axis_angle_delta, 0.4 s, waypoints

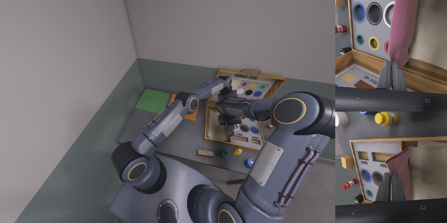R 504 -190 148, 11 -52 -85, -18 83 -53, 3. L 684 -152 147, 11 -52 -85, -18 83 -53, 2. Base. Head 26 54. Camera 40 31 774, 52 25 -81, 44 -90 0

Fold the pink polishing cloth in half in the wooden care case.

right position: -0.3 0.4 -2.1; rotation: 0.93 0.38 0.01 0.5; gripper: 0.5
left position: -0.1 0.4 -1.9; rotation: -0.99 0.14 0.04 0.1; gripper: 0.0
base: 0.0 0.0 0.0
